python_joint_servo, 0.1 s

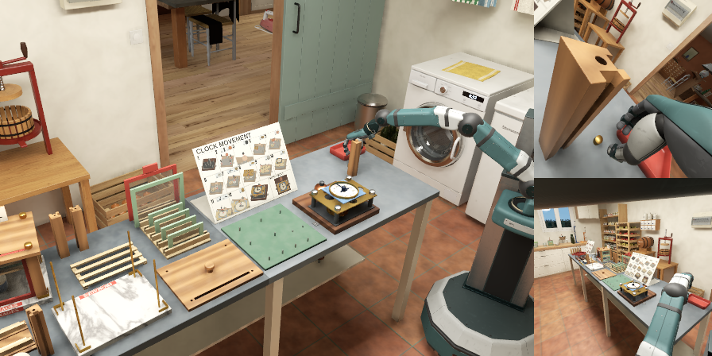R joints 88 52 55 36 5, 103 -754 61, 5 0 -100, -3 -100 -1, 29, tips 15 25 124, 21 69 125, 4 68 125. Torso joints 471. Base. Camera 2038 14 1186, -72 -46 -53, -55 83 3
arm.servo_j([1.538, 0.906, 0.957, 0.637, 0.082])
arm.gripper.move(0.029)
arm.move_thumb(0.015, 0.025, 0.124)
arm.move_index(0.021, 0.069, 0.125)
arm.move_middle(0.004, 0.068, 0.125)
torso.move(0.471)
base.move(0.000, 0.000, 0.000)

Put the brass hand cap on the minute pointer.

arm.servo_j([1.516, 0.929, 0.964, 0.600, 0.090])
arm.gripper.move(0.028)
arm.move_index(0.021, 0.068, 0.125)
